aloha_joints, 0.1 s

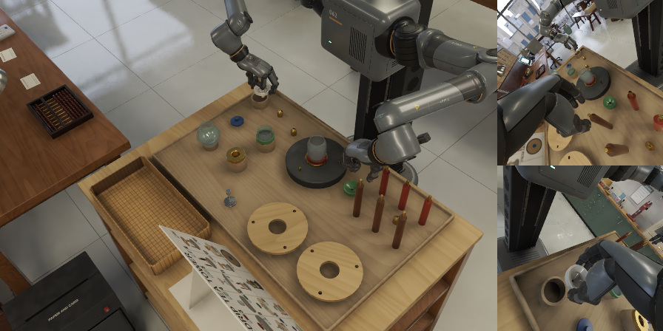R joints 70 81 -61 129 131 -69 -64, 391 -117 105, -1 1 -100, -51 86 2, 49, tips 17 13 124, 26 78 125, 6 79 124, -13 42 58. L joints 85 106 -77 96 144 -89 -80, 460 412 202, 0 0 -100, 1 100 0, 35, tips 17 -21 123, 26 -72 125, 6 -73 124, -13 -40 67. Torso joints 543. Base. Camera 1092 943 1173, -33 -57 -75, -81 58 -9
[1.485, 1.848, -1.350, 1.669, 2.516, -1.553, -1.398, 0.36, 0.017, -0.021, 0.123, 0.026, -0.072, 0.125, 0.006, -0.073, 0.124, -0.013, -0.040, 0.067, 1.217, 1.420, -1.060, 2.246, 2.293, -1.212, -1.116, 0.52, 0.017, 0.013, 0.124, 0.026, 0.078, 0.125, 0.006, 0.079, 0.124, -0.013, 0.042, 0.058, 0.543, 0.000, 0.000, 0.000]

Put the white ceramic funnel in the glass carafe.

[1.487, 1.848, -1.349, 1.667, 2.517, -1.556, -1.396, 0.37, 0.017, -0.021, 0.123, 0.026, -0.072, 0.125, 0.006, -0.073, 0.124, -0.013, -0.040, 0.067, 1.312, 1.304, -1.085, 2.216, 2.271, -1.185, -0.990, 0.36, 0.019, 0.032, 0.121, 0.025, 0.068, 0.123, 0.006, 0.070, 0.122, -0.013, 0.042, 0.057, 0.541, 0.000, 0.000, 0.000]
